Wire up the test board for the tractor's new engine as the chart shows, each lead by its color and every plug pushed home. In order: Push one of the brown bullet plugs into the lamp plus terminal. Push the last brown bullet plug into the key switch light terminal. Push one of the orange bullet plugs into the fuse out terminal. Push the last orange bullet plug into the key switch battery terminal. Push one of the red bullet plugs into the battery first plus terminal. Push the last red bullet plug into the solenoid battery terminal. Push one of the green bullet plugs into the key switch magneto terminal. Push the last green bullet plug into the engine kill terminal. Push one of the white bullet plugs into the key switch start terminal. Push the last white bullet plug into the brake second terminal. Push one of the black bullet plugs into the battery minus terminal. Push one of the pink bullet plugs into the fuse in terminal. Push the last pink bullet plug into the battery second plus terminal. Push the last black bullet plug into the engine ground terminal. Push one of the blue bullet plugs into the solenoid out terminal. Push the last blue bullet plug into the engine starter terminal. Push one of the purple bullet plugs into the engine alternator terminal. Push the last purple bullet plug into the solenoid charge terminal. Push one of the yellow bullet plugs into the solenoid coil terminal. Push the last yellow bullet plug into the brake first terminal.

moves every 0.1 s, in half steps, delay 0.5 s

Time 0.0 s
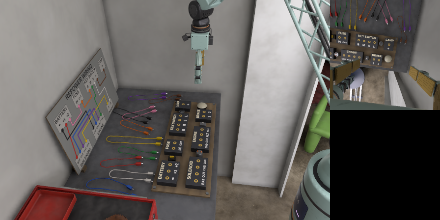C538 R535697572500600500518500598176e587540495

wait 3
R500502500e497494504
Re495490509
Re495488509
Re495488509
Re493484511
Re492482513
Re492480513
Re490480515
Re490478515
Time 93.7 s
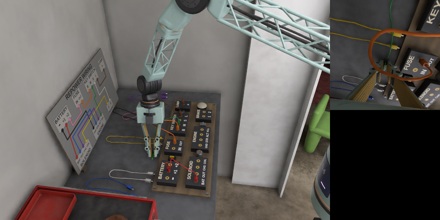C538 R472753492498596471600500492014e523569487

R454426538
R439422558
R439420576
R448424587
R467426597
R486428602
R509428606500498502500
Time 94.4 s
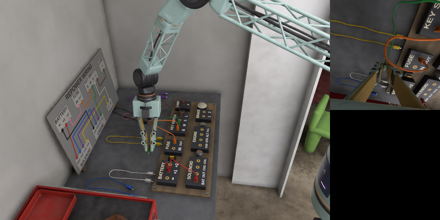C538 R466744496497596472600501492014e524564487

R526432600502490504500
R540440584505468511500
R548452563510448515500
R546468531516436516500
R545486505520428516500
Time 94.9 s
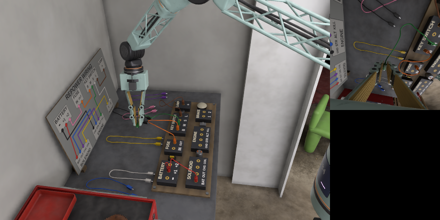C538 R455722520498596471600500492014e530564494

R549494490522426513500
R557494485524426511500
R564494482525430509500
R574496481529432509500
R584498480531434508500
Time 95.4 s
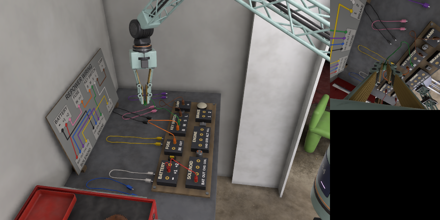C538 R465708540496597475595511528014e540553501

R592498477533438508500
R596498476533446508500
R596498476531454510500
R590500477526464513500
R584502478522470513500
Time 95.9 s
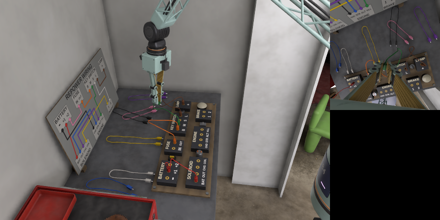C538 R482707536492600495554508584014e548532493

R580502480518476516500
R574504483517484520500
R567504484513490525500
R561508485508494529500
R555514487504500532500
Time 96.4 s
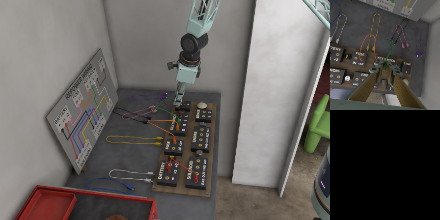C538 R507706530476595520509482598014e559515487

R545518490500504536500
R534522494499506538500
R528526497495510539500
R520528498492510537500
R514532500492512537500
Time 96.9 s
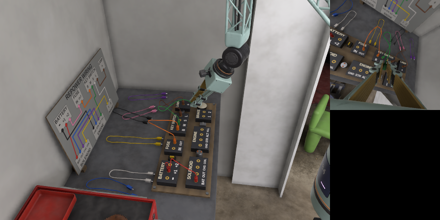C538 R527707525454584529500468595014e568518499

R512534503494512537500
R508538501494512535500
R506540501494512535500
R504542502494512535500
R504546503494510533500
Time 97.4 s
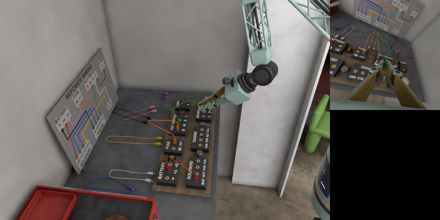C538 R536712523432566532517473595014e573543525

R504554502496510531500
R504554503497510529500
R502556502499508522500
R502552500500504516500
R500538500499502508500
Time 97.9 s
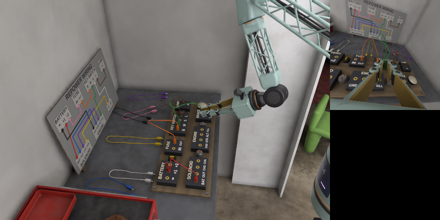C538 R538721522419546536535487593014e576580544

hold
hold
hold
hold
hold
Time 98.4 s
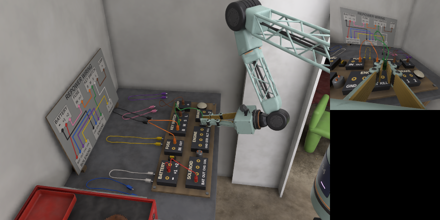C538 R539734522413528541542499591014e578617551

R502510498
R502518498
R500520500
R500520500
R500518500
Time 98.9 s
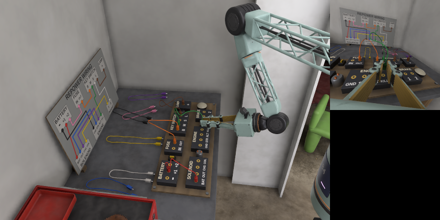C538 R539736523413527541543500590014e578619551

R500516500
R500512500
R500512500
R500514500498500496500
R500518500
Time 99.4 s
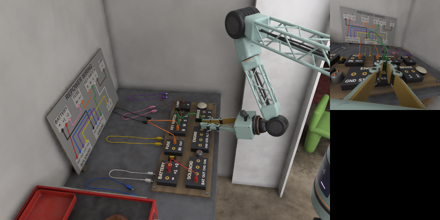C538 R539740522413527541543500590014e578624551

R498518498
R498514498498500496500
hold
hold
R498508500498500496500
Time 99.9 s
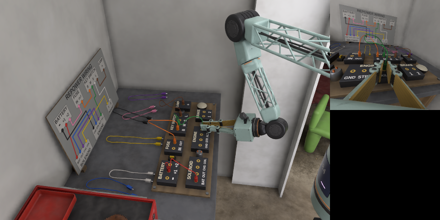C538 R539743523413527541543500590013e579627551

R498506500
hold
hold
R500500500500500500500
hold
